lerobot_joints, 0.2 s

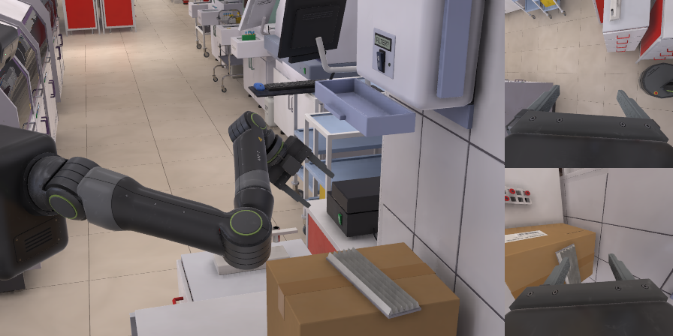R joints 23 77 117 41 -105 147, 491 -556 459, 44 -58 -69, 58 -40 71, 74. L joints 14 129 73 -47 86 -60, 424 562 701, 47 -5 -88, -69 -64 -33, 110. Torso joints 916. Camera -750 -1165 1042, 79 50 -36, 52 -85 -2
{"right_j1.pos": 22.9, "right_j2.pos": 76.6, "right_j3.pos": 116.6, "right_j4.pos": 40.7, "right_j5.pos": -105.2, "right_j6.pos": 146.9, "right_grip.pos": 68, "left_j1.pos": 13.6, "left_j2.pos": 128.9, "left_j3.pos": 73.0, "left_j4.pos": -47.2, "left_j5.pos": 86.4, "left_j6.pos": -60.1, "left_grip.pos": 100, "t1.pos": 915.7}

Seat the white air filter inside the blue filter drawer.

{"right_j1.pos": 21.8, "right_j2.pos": 76.9, "right_j3.pos": 109.2, "right_j4.pos": 48.4, "right_j5.pos": -102.6, "right_j6.pos": 143.1, "right_grip.pos": 70, "left_j1.pos": 13.6, "left_j2.pos": 128.9, "left_j3.pos": 73.1, "left_j4.pos": -47.2, "left_j5.pos": 86.4, "left_j6.pos": -60.1, "left_grip.pos": 100, "t1.pos": 915.7}
